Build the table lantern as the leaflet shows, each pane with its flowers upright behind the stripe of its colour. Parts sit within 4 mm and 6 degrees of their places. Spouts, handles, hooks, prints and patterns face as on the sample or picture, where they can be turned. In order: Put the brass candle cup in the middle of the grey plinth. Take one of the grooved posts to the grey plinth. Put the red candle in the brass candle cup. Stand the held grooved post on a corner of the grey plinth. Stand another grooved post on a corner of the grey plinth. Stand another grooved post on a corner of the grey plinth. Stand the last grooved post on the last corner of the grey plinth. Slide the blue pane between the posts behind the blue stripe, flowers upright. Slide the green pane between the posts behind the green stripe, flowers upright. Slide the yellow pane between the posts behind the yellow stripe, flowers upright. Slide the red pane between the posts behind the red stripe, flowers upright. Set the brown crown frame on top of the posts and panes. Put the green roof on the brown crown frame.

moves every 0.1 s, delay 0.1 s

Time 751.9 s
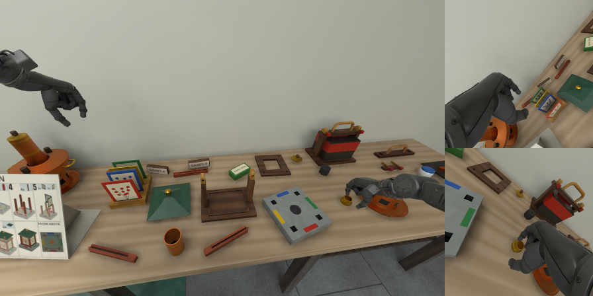C537 R629645354500600499494501600030t515516625i515578625m506544574r490540566l478539560e626562261 L390559362499600501480500402024t515480625i515427625m506457574r490460566l478461560e369539268

B512460523
B509473516
B504488507
hold
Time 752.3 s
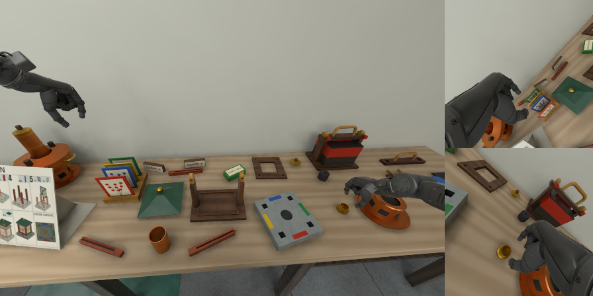C537 R627645354500600499494501600030t515516625i515578625m506544574r490540566l478539560e624562261 L388559362499600500480500402024t515480625i515427625m506457574r490460566l478461560e367540268

hold
hold
hold
hold
